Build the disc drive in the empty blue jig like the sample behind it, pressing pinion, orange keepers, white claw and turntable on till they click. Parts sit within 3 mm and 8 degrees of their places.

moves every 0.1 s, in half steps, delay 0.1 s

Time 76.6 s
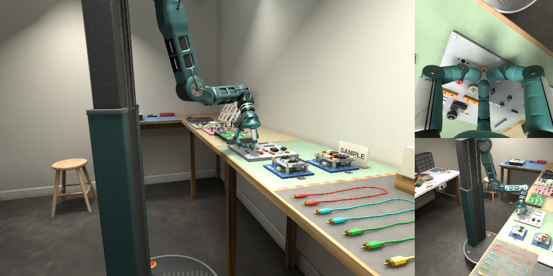C512 R543564498500600500475500597009t500487636i511506636m489507636e485500477

hold
hold
R500510500t500497500i503502500m498501500
R500518500t500496500m497502500
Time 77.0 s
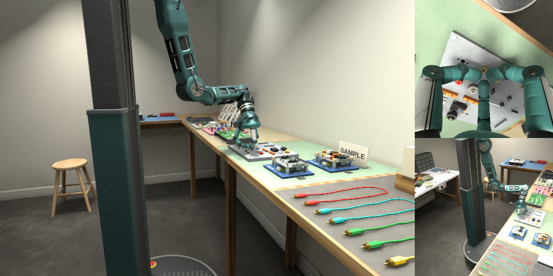C512 R543564498500600500475500597009t500487636i511506636m489507636e485500477

R500522500
R500522500
R500520500
R500518500
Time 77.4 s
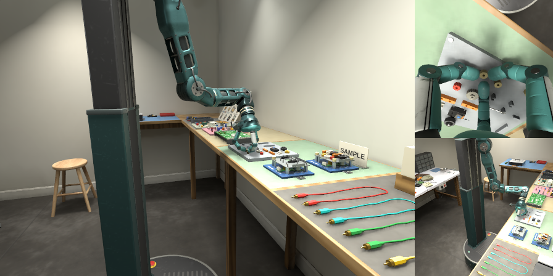C512 R543568498500600500475500597016t500483636i514508636m486508636e486500477

R500512500
hold
hold
Rt500503501i498499501m502499501
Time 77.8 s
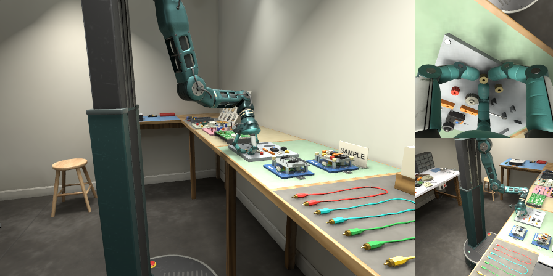C512 R543570498500600500475500597016t500483636i514508636m486508636e486500477

Rt500505501i496498501m504498501
hold
Rt500504500i496498500m504498500
Rt500501498i498499498m502499498
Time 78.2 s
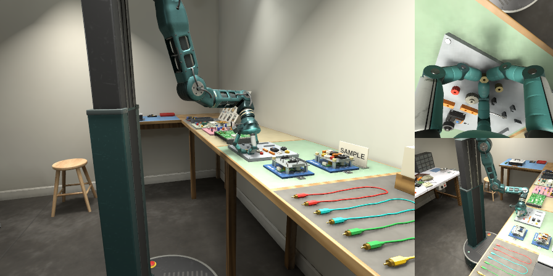C512 R543570498500600500475500597010t500487637i512507637m488507637e486500477

Rt500503497i495497496m505497496
Rt500505495i492495493m508495493
hold
Rt500505497i493496495
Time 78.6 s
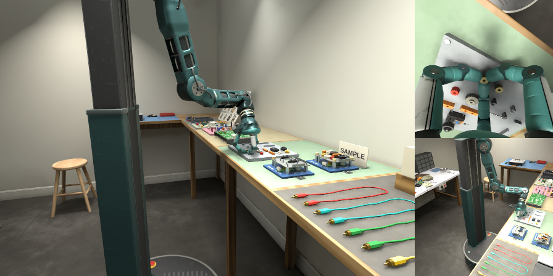C512 R543570498500600500475500597008t500488635i511506635m489506635e486500477

hold
hold
R503484496500502500500
R510466490
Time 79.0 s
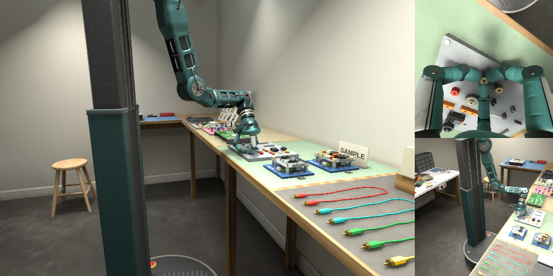C512 R543570498500600500475500597007t500488635i511506635m489506635e486500477

R534456470500508500500
R555456447500514500500
R574464432500518500500
R579476425500520500500
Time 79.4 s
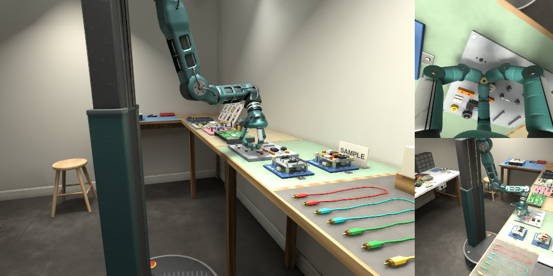C512 R551562490500600500482500598007t500488635i511506635m489506635e489500477

R584486422500522500500
R582492422500520500500
R579500423498520500500
R574506430498518500500
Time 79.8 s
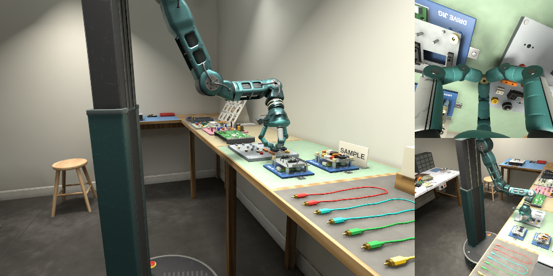C512 R568559474499600501496499600007t500488635i511506635m489506635e502495475

R555512447498514500500
R535516468500508498500
R515514486498504498500
hold
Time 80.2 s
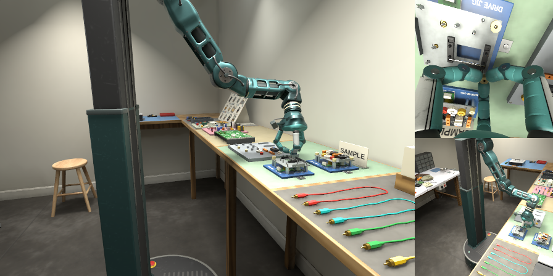C512 R578562465500600501505499600007t500488635i511506635m489506635e515489473

R498500502
R498498502500500500500
hold
hold
R500504500
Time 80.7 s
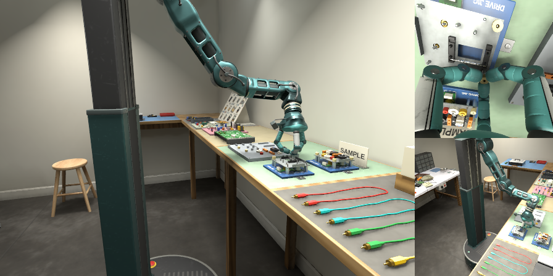C512 R578562465500600500505500600007t500488635i511506635m489506635e516489473

R500506500
R500508500
R500506500
R500508500
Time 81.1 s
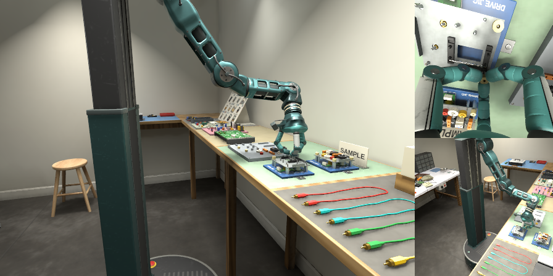C512 R578563465500600500505500600007t500488635i511506635m489506635e516488473

R502508500
R502510500
R500510500
hold
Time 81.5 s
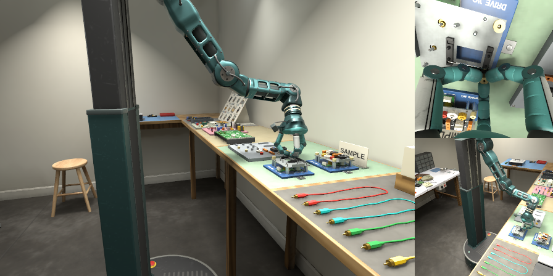C512 R578565465500600500505500600007t500488635i510506634m489506635e517488473

R500508500
hold
hold
Ri494496497m506496496
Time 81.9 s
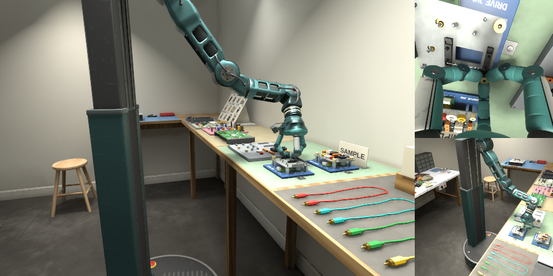C512 R578566465500600500505500600007t500488635i511506635m489506635e517488473

Rt500502499i497498499m503498499
Rt500499500i500500499m501500500
Ri501500499m499500500
Rt500498500i501501499m499501499
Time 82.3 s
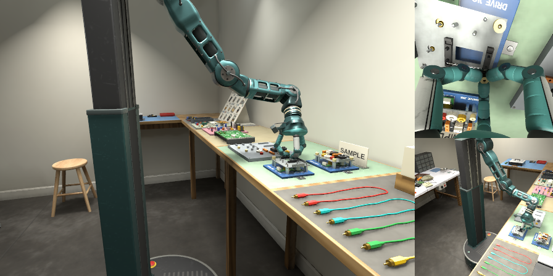C512 R578566465500600500505500600009t500488635i511506636m489506636e517488473

Rt500498500i502501500m498501499
Rt500496500i503501500m497502499
Rt500496500
hold
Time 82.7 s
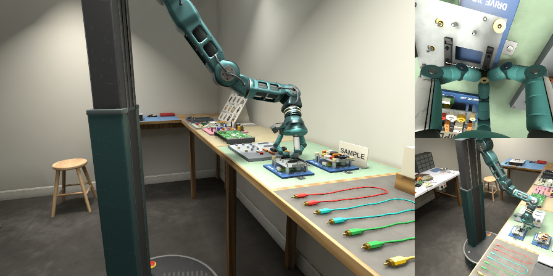C512 R578566465500600500505500600013t500486635i513508635m487508635e517488473

Rt500497501
hold
R498492500i499500500
R497480504
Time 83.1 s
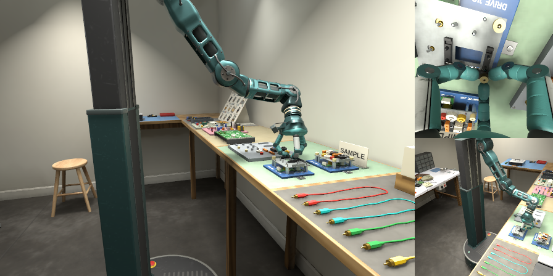C512 R578566465500600500505500600018t500483635i515508635m485509635e517488473

R483472523502494500500
R465470548500490500500i501500500m500500501
R446478571500486500500i501501501m499500501
R437482586500484500500t500500501
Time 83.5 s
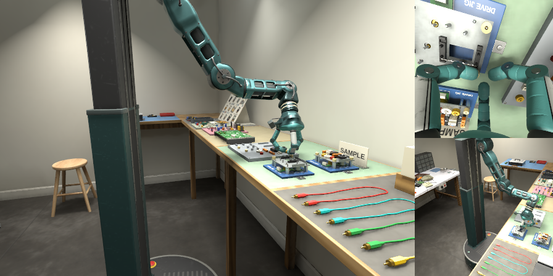C512 R574561469500600500502500600018t500482636i514508635m485509635e511491474

R432490591500482500500i501501501
R432494591500480500500
R432500589502480500500
R432502591502482502500
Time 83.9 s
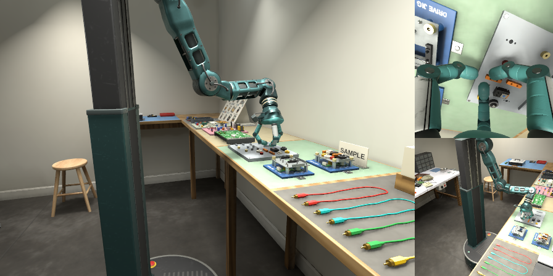C512 R561558487500600499489501599019t500481637i515509636m485509636e499496479

R432504591502482502500
R434506591502482500500
R436512590502482500500
R437518584500484502500
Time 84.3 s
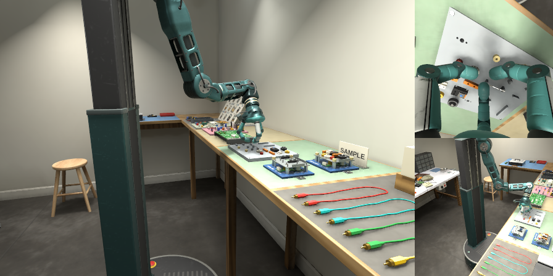C512 R547559506500600500476500597019t500482637i516509636m485509636e491498483

R451522566500486502500
R470524543502492500500
R486518522502496500500
hold
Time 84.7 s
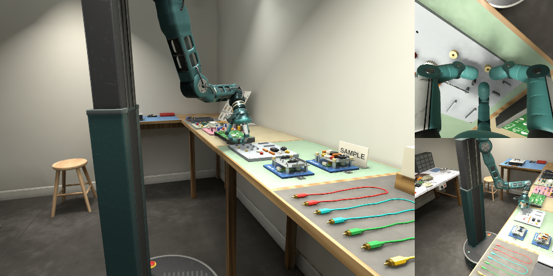C512 R537563520500600499467501594019t500482637i516509636m485509636e488498487

hold
hold
R498514498
R498530498
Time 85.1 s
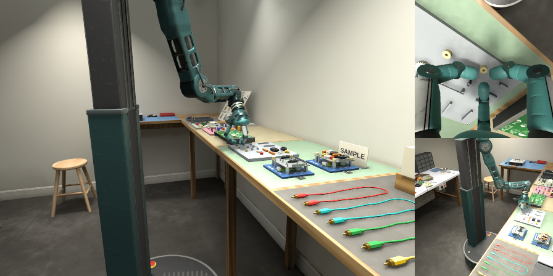C512 R536564521500600500467500594019t500482637i516509636m485509636e488497488

R500534498502500500500
R502526500
hold
R500504500
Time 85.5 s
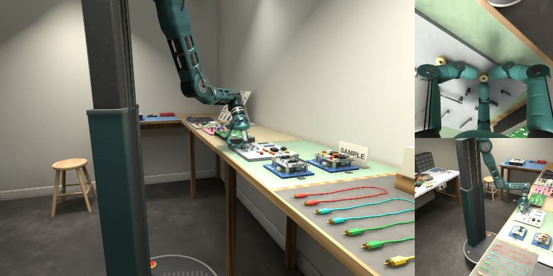C512 R536570520499600501467499594019t500482637i516509636m485509636e489497488

hold
hold
Rt500505500i496498500m504498500
hold
Ri496498500
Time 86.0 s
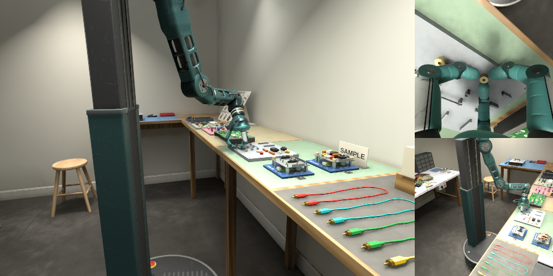C512 R536570520500600501467499594015t500484636i514508636m486508636e489497488

Rt500504500i496498500m504498500
Ri496498500
Rt500500499i499499499m501499499
Rt500502497i496498496m504498496
Rt500504496i493496494m507496494
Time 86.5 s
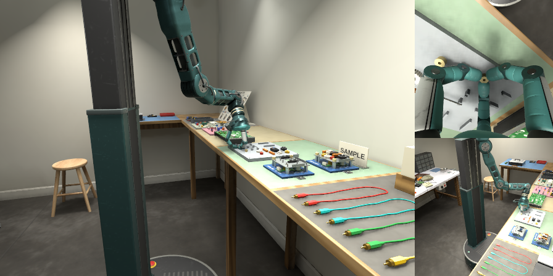C512 R536570520500600501467499594009t500487637i511506637m488507637e489497488

Ri492496494m508496494
Ri493496495m507496495
hold
Ri494496496
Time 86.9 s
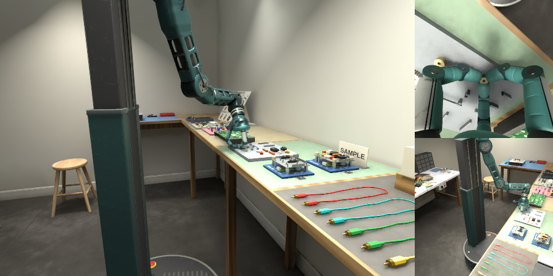C512 R536570520500600501467499594008t500488635i510506635m489506635e489497488

hold
R501492496
R503478493
R515466474500502500500
R532460449500506500500
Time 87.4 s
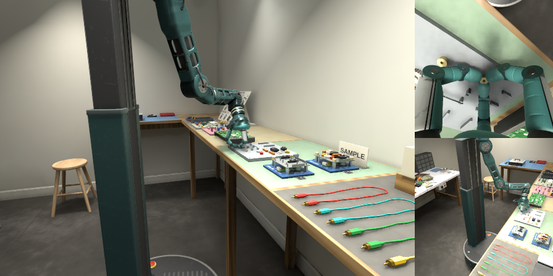C512 R536569520500600501467499594008t500488635i510506635m489506635e488498487

R546464427500508500500
R553472414500508500500
R556480409498508500500
R556486407498508500500
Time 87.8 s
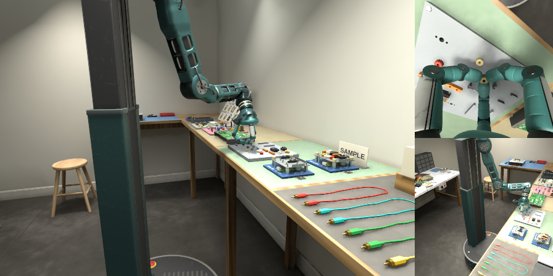C512 R545561507499600501471499596008t500488635i510506635m489506635e489499481

R556490409498508500500
R558492409498510498500
R558492409498510498500
R558494407500510500500
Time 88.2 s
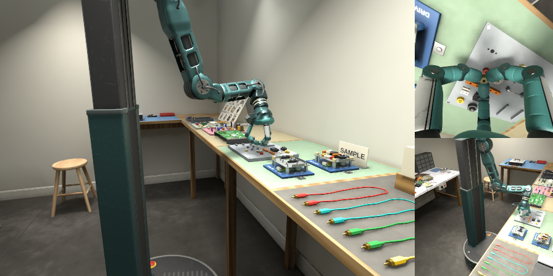C512 R556559488499600501477499597008t500488635i510506635m489506635e493499477

R556496407500508500500
R556500409498508500500
R556502409498510498500
R556502409498510498500
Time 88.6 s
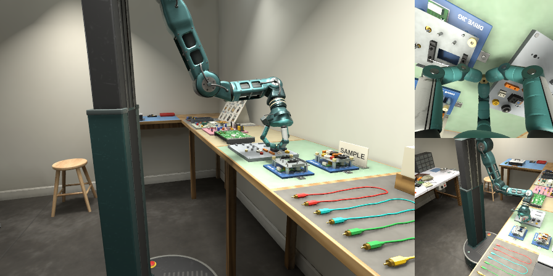C512 R568558469499600501483499599008t500488635i510506635m489506635e501496472

R556504409498508500500
R553508414498508500500
R544512429500508498500
R530518451
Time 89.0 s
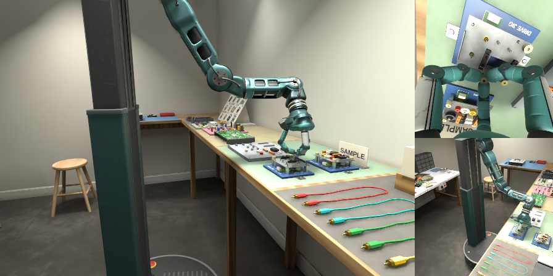C512 R579559450499600501489499599008t500488635i510506635m489506635e513491466

R517516475
R506508491498500500500
hold
hold
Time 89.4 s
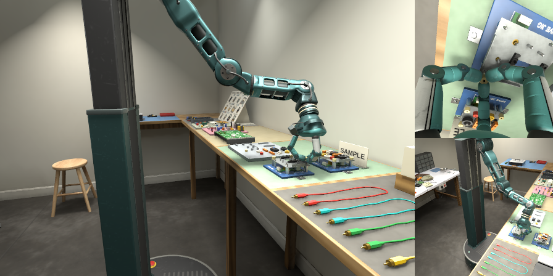C512 R584562443500600501492499600008t500488635i510506635m489506635e518487463

R500502502498502500500
R498506502
R500508502
R500508502
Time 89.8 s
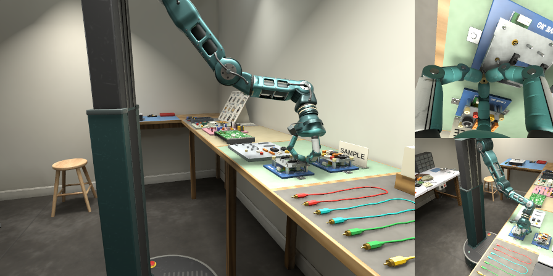C512 R583563443500600500492500600008t500488635i510506635m489506635e519487464

R500506500
R500506500
R500510500
R500514500
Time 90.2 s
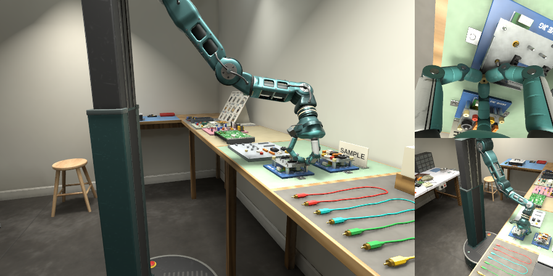C512 R583564444500600500492500600008t500488635i510506635m489506635e519487464

hold
hold
hold
Rt500503498i495497497m505496496
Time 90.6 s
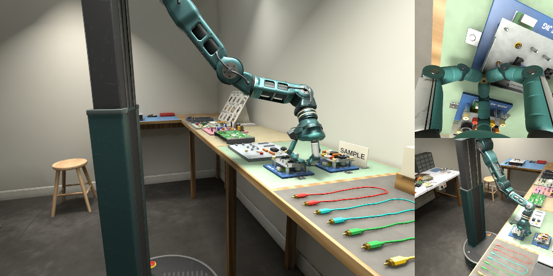C512 R583566443500600500492500600008t500488635i510506635m489506635e520486464

Rt500501499i498499499m502499499
Rt500499500i501500500m499500500
Rt500499500i501501500
Rt500498500i502501500m499501500
Rt500497500i502501500m498501500
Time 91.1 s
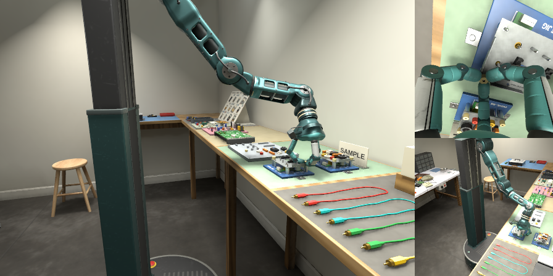C512 R583566443500600500492500600010t500487635i511506635m488507635e520486464

Ri503502500m498501500
Rm498501500
hold
Ri502501501
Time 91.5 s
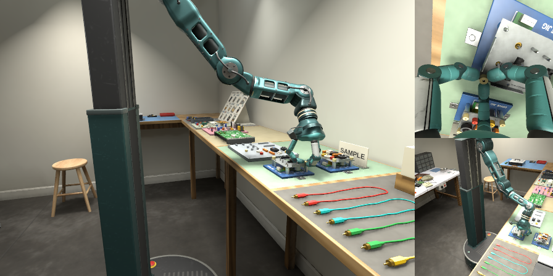C512 R583566444500600500492500600015t500484635i513507634m486508635e520486464

Ri502501501
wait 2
R500498502i502501502
R500488502e500486502
R500478502e500476500
R500478500e500474500
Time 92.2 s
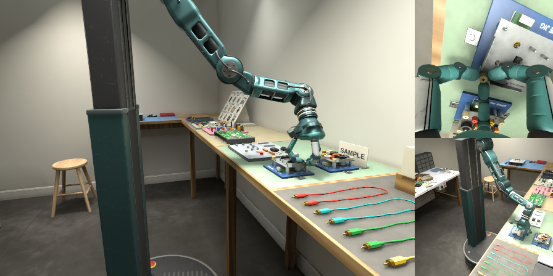C512 R583564444500600500492500600017t500484635i515509636m486508635e520485464

Rt500499501m499500501
R500498498
Rt500499501m499501501
hold
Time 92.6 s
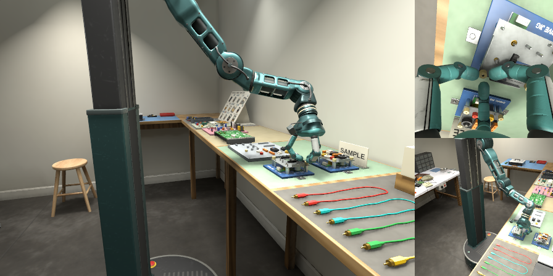C512 R583562444500600500492500600018t500483636i515509636m485509636e520482464

Rt500499500
R499496506t500503500i498499500m502499500
R494486519500502500500t500502499i498499499m502499499
R486478540500506500500t500500501i500500501m500500501
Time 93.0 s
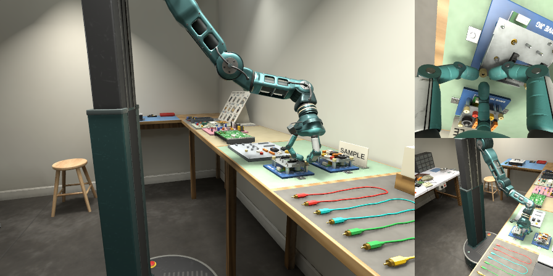C512 R583562444500600500493500600017t500484636i514508636m485508636e520482464

R477474571500510500500t500500501i499500500m501500500
R468480596500514500500t500503499i496498498m504498498
R465486609500514500500t500500499i499500500m501500500
R465490611500516500500t500502498i497498498m503498498
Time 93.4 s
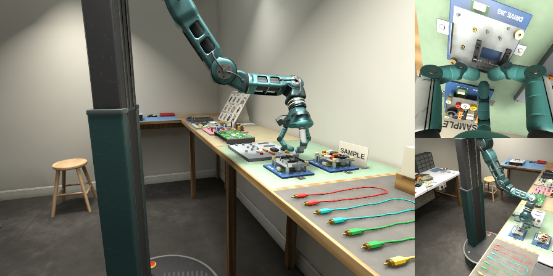C512 R578557459501600500500500600012t500485636i512507635m488507635e514486469

R465494611500516502500t500500501i501501501m499500501
R465496611502516502500t500500501
R465498611502514500500
R465500611502516500500
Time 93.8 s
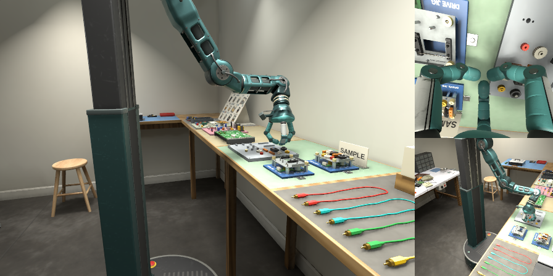C512 R571556483500600499511501599012t500485636i513507636m488507636e511487479

R465502611500516500500
R465504611502516502500
R465508609502514502500
R469512598502514500500
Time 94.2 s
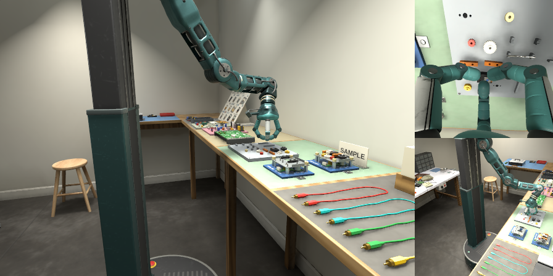C512 R563557505500600499522501597013t500485636i513507636m487507636e512484489

R476516573502510500500
R485516546502506500500
R496508524
hold
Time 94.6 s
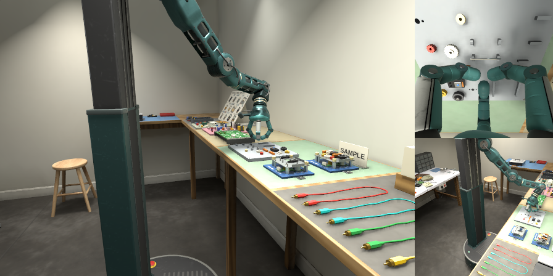C512 R559560519500600499528501596013t500485636i513507636m487507636e515478499

R500500500
hold
hold
R491510496
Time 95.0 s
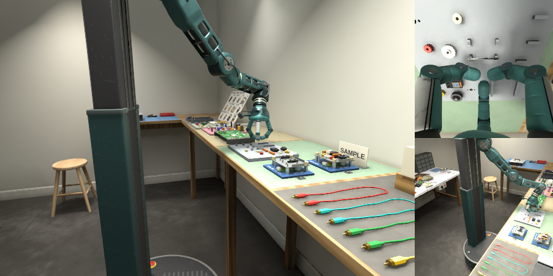C512 R559560519500600500528500596013t500485636i513507636m487507636e515477500

R479522492500498500500
R475530491500496500500
R483528495500496500500
R490526498
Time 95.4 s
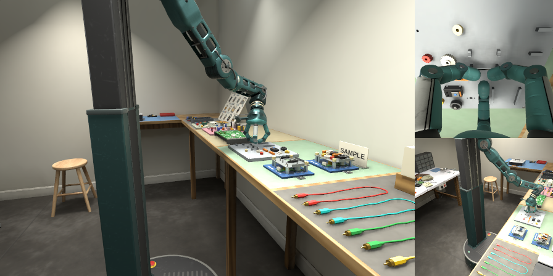C512 R555564518500600500527500596013t500485636i513507636m487507636e512479499

R496522499500498500500
R500514500
hold
hold
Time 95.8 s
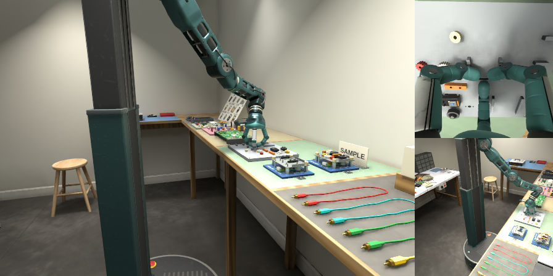C512 R554568518500600500526500597013t500485636i513507636m487507636e513478500

hold
Rt500505500i496498500m504498500
hold
Rt500505500i496498500m504498500
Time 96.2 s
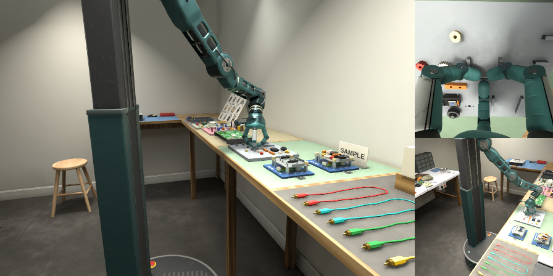C512 R554568518500600500526500597009t500488636i511507636m489507636e514478500

Rt500504500i496498500m504498500
Rt500504500i496498500m504498500
Rt500505500i496498500m499500500
Rt500501499i499499499m501499499
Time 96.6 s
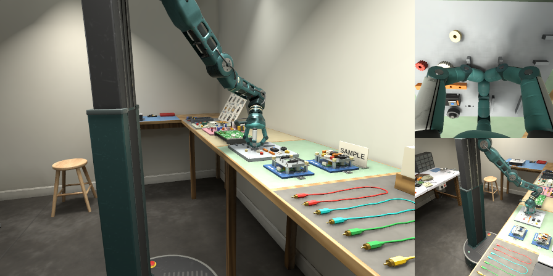C512 R555568518500600500526500597002t500492637i508505637m491505637e514478500

Rt500502498i497498497m504498497
Rt500502497i496497496m506497496
Rt500504497i495497496
hold
